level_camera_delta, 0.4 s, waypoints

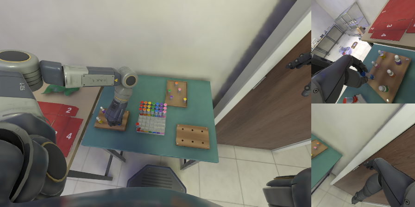R 466 337 298, 0 100 0, 12 0 99, 96, tips 15 -12 123, 21 106 124, 4 106 125, -13 107 122, -28 104 102. L -187 598 269, 0 100 -1, 58 0 81, 8, tips 14 -35 125, 25 -58 125, 7 -57 125, -10 -43 56, -22 -42 51. Base. Head 7 59. Camera 1547, 0 86 52, 100 0 0

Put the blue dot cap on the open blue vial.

R500500500 L499503500500608500492t505479493i496515494m500505498r500500500l501501501
